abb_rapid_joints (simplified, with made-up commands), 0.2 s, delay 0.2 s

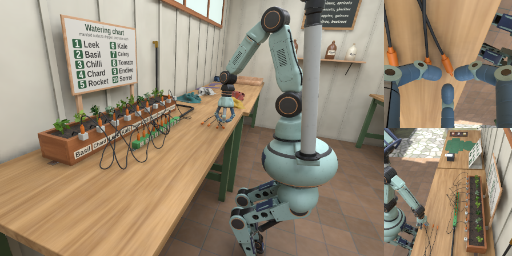R joints 18 5 133 16 37 169, 284 -66 37, -4 13 -99, -94 34 9, 20, tips 0 -18 133, 15 9 133, -16 9 133. Torso joints 186. Base. Camera 59 1074 418, 32 -88 -35, -93 -36 6
MoveAbsJ [17.6,5.2,133.4,16.3,37.1,169.5], v10, fine, tool0;
g_MoveTo 20.0;
Set_thumb [0.0,-18.0,132.8];
Set_index [15.3,9.0,132.7];
Set_middle [-16.0,8.8,132.8];
Set_torso [185.7];
Set_base [0.0,0.0,0.0];

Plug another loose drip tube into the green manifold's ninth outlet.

MoveAbsJ [17.7,9.2,133.3,18.6,33.6,168.9], v150, fine, tool0;
g_MoveTo 28.1;
Set_thumb [0.0,-22.0,132.8];
Set_index [19.3,11.0,132.7];
Set_middle [-19.0,10.8,132.8];
